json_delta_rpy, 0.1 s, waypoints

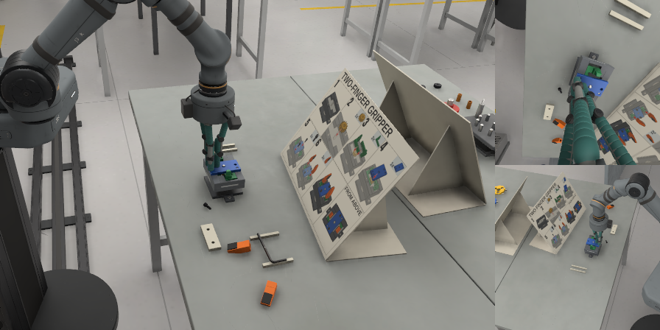R 528 -42 78, 1 0 -100, 20 98 0, 8. Base. Camera 571 -1046 777, 4 82 -57, 100 -1 6

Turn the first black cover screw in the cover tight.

{"arm": {"position": {"x": 0.0, "y": 0.1, "z": 0.1}, "rotation": {"roll": 0.0, "pitch": 0.0, "yaw": -0.1}, "grip": 0.15}, "base": {"forward": 0.0, "left": -0.1, "turn_left": 0.0}}
